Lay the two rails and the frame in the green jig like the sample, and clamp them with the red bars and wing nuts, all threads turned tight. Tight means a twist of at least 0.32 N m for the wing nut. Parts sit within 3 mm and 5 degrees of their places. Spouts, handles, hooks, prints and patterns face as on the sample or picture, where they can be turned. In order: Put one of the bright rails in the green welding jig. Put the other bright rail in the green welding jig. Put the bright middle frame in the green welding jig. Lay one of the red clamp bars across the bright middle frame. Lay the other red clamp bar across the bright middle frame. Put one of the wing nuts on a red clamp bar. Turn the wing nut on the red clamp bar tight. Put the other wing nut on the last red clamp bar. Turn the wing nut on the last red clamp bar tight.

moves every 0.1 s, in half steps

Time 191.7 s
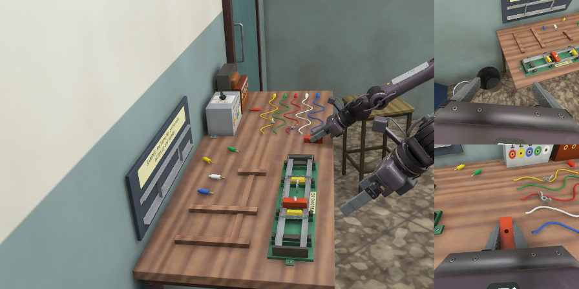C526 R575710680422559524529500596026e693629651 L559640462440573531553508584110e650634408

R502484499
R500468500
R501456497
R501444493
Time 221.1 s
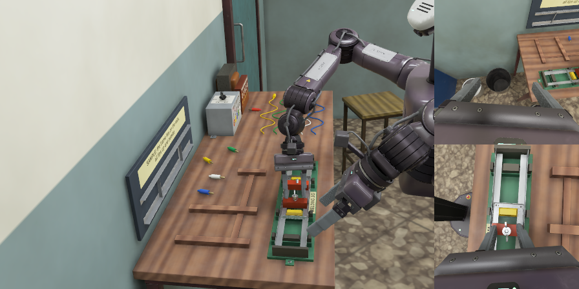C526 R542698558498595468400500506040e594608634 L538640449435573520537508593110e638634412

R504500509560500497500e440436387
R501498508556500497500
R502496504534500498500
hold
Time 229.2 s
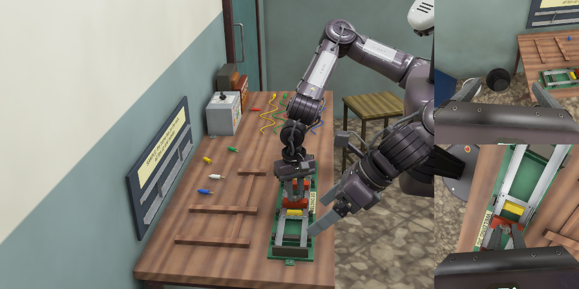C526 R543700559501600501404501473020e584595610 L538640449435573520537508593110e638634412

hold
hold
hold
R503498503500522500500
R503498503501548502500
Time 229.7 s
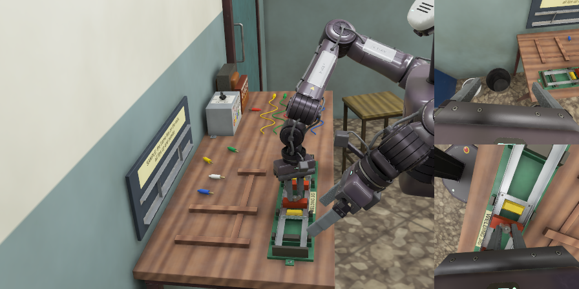C526 R542700559501600501402501480020e584596611 L538640449435573520537508593110e638634412

R503498501499574503500
R502500499498596501500
R502500499500604500500
R503498501500606500500
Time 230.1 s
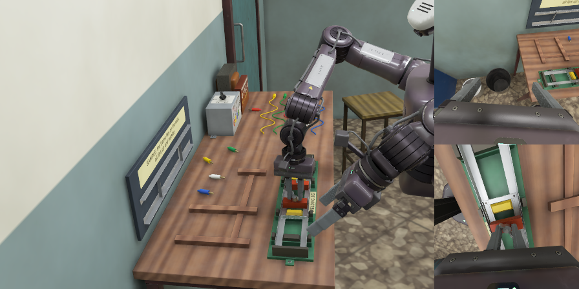C526 R543700559500600500407500536020e583601614 L538640449435573520537508593110e638634412

R503498501500608500500
R503498501500606500500e495518502
R503500501501600502500e499494494
R503500501501594502500
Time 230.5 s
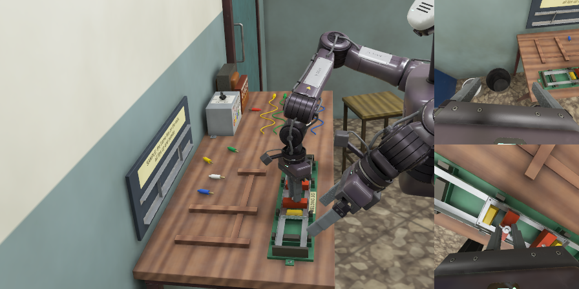C526 R542700559500600500470500596021e582604616 L538640449435573520537508593110e638634412

R503498501500592500500e498500496
R503498501500592500500
R503498501500590500500e498500496
R503500501500590500500e500494496
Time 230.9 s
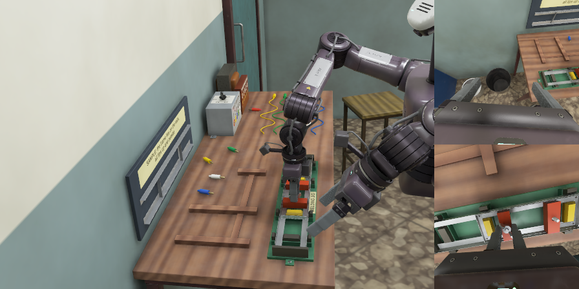C526 R542700559501600500539500592021e582605616 L538640449435573520537508593110e638634412

R503500501501592502500
R503498501501588502500e498498496
R503498501500566500500
R503498501500544500500e498500496
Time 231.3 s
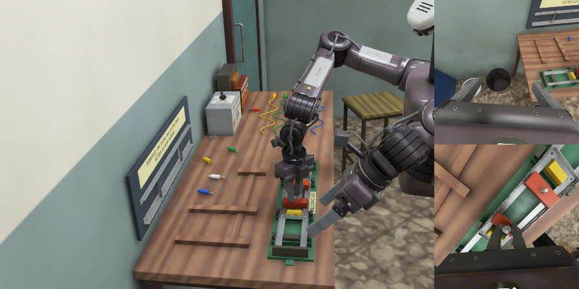C526 R542700559500600501585499553021e582604616 L538640449435574520537508593110e638633412

R503498501500492500500
hold
hold
hold
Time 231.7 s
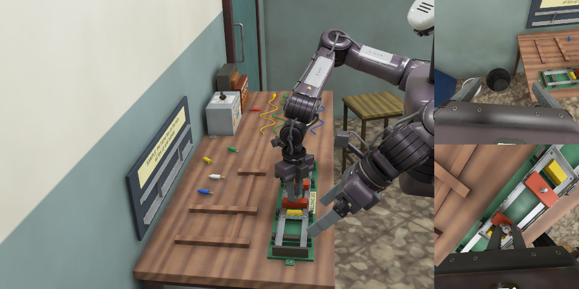C526 R542700559500600501583499556020e582604615 L538640449435573520537508593110e638634412

hold
R503494501500500500516
R503488501
R503480501
R503472503
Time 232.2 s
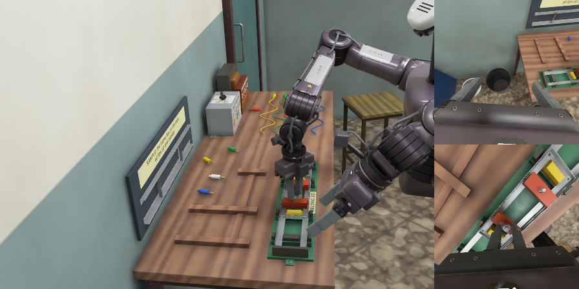C526 R542698559500600501583499556027e583602616 L538640449435573520537508593110e638633412

R503464507501500502500e512472501
R506462517502498504497e519460503
R509468540504492505500e528462518
R514476564506488508500e536474536
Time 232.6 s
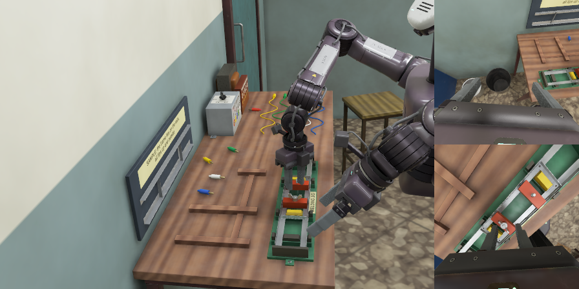C526 R543690564498600502581500559036e587595618 L538640449435573520537508593110e638633412

R518484588508482512500e548480553
R520490607510478513500e559482563
R522492617513478514500e570488567
R523494619514476516500e579494568
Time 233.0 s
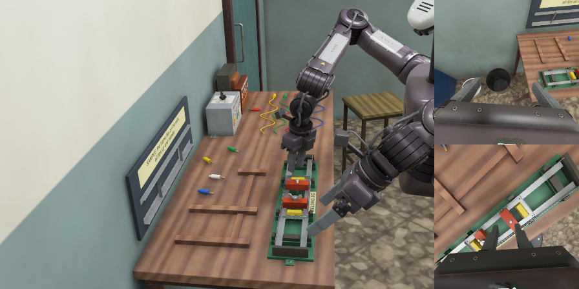C526 R546688583489599508572503569033e601591632 L538640449435573520537508593110e638633412

R523494619514476516500e588500568
R523494619513476514500e593510565
R522496622514476516500e603530568
R521496620512476517500e612554568
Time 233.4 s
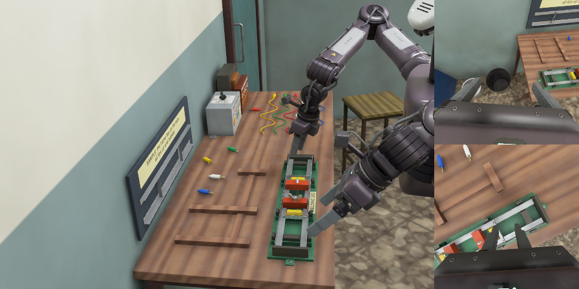C526 R551687613473595515556503583033e622594648 L538640449435573520537508593110e638634412

R522496617512476517500e623576563
R523500619512476517500e630594549
R523502619510476517500e631602528
R522504617507476516500
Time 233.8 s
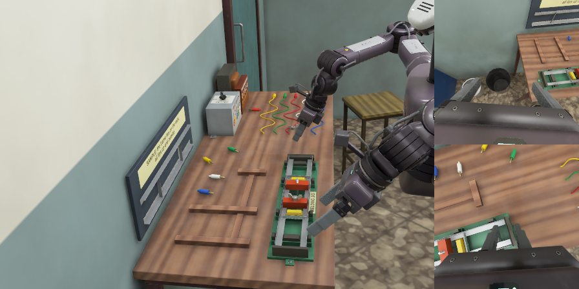C526 R556687639458590515539503592033e651614658 L538640449435573520537508593110e638633412

R521504615506476519500
R521508615506476519500
R521510615506476519500
R521510614505476520500
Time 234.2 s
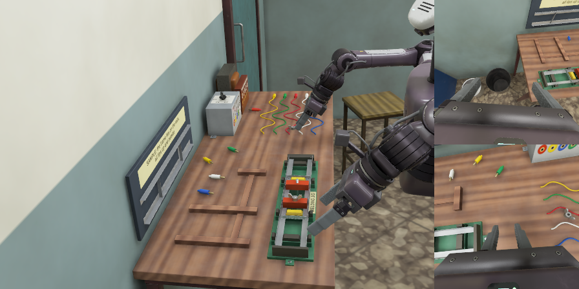C526 R560689665444582509521503598033e673630655 L539640449435573520537508593110e638633412

R522510613505476520500
R522510613505476520500
R522510611503476521500
R523510608503476521500
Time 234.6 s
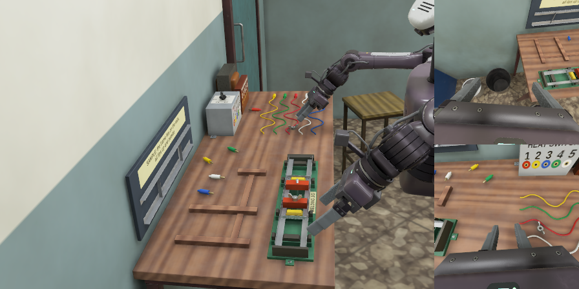C526 R565691691431572499503504600033e677632653 L538640449435573520537508593110e638633412

R520510598504478518500
R518512584505482515500
R514516564503486512500
R509520544501492508500
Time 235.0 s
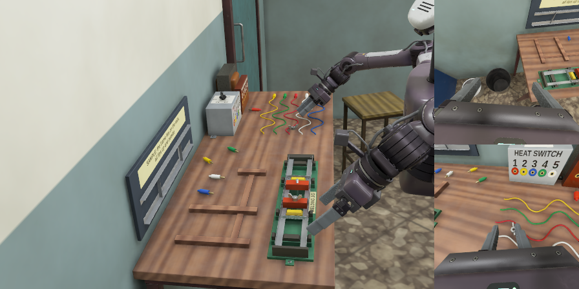C526 R568695710424564490487501599033e668628657 L538640449435573520537508593110e638633412

R505524522502496504500
R503524507501498502500
R502518499
R501510497
